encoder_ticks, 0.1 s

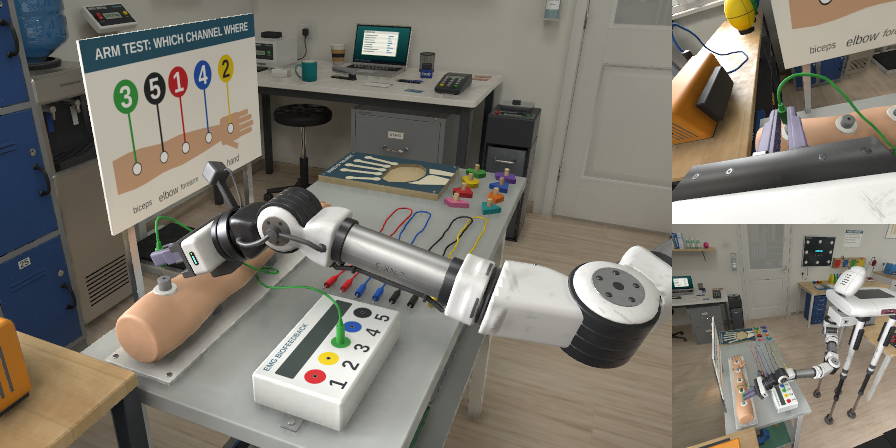R joints -72 81 74 67 103 35 0, 929 436 158, 90 11 -42, 13 -99 1, 11. Torso joints 558. Base. Camera 349 920 540, 48 -77 -42, -85 -53 0
1223,2973,2896,2815,3221,2450,2052,11,558,0,0,2048

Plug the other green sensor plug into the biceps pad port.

1225,2972,2897,2813,3225,2447,2047,0,558,0,0,2048
